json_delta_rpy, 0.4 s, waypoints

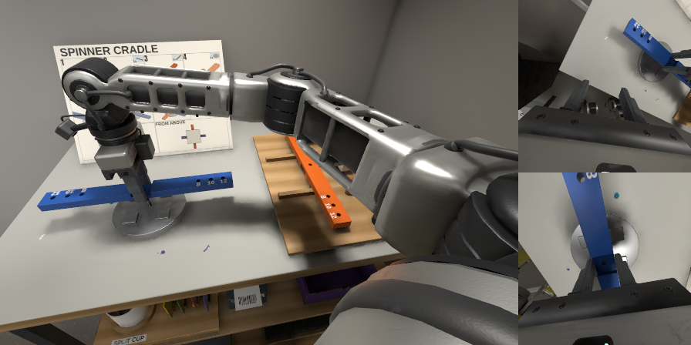R 516 -94 71, 0 0 -100, 87 -49 0, 36. L 467 148 163, 24 -24 -94, -23 -96 19, 56. Base. Head -40 40. Camera 105 -55 399, 58 -49 -65, -65 -76 0

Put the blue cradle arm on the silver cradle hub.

{"right": {"position": {"x": 0.3, "y": 0.3, "z": -9.1}, "rotation": {"roll": -0.3, "pitch": -0.3, "yaw": 0.0}, "grip": 0.23}, "left": {"position": {"x": -0.3, "y": 0.0, "z": 0.2}}, "base": {"forward": -0.2, "left": 0.0, "turn_left": 0.0}, "head": {"pan": 0.1, "tilt": 0.0}}
